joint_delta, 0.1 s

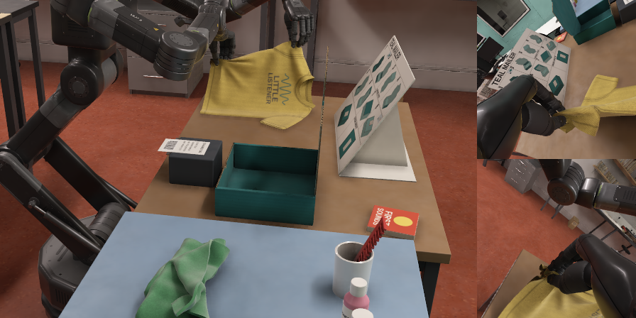R joints 71 21 -82 112 71 -46 -1, 335 128 915, 1 24 -97, 2 97 24, 0, tips 14 36 125, 22 51 126, 3 51 126, -12 48 122, -28 49 110. L joints 55 29 -24 82 73 -84 -35, 574 170 972, 8 -15 -99, -47 87 -17, 1, tips 15 -35 125, 22 -51 126, 4 -51 126, -13 -47 121, -27 -49 109. Torso joints 283. Base. Camera 685 -1744 1468, -13 89 -43, 99 16 3

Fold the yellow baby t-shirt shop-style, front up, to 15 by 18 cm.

R510493518508505501515501t502516495i498492497m501496498r500501500l500500500 L526503508506513478518499t502484495i499508497m500504498r500500500l500500500 B500500500
